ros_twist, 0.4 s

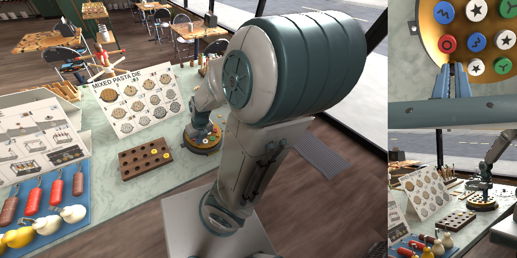R 349 -7 78, 0 1 -100, 15 -99 -1, 6. Camera -4 127 628, 61 -19 -77, -30 -95 0

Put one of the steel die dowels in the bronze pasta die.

twist: {linear: {x: 0.000, y: 0.002, z: 0.000}, angular: {x: -0.02, y: 0.01, z: 0.00}}
gripper: {position: 0.020}
